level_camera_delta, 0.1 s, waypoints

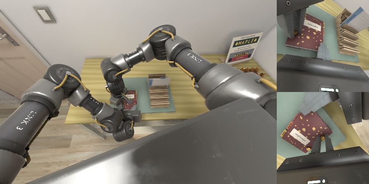R -108 609 304, 0 100 0, -45 0 -89, 15. L -21 611 280, 22 53 82, 95 -29 -7, 0. Base. Head -20 57. Camera 1453, 0 84 54, 100 0 0

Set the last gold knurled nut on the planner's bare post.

R500501501500475500511 L500504501500500500500 B500500500 E502500
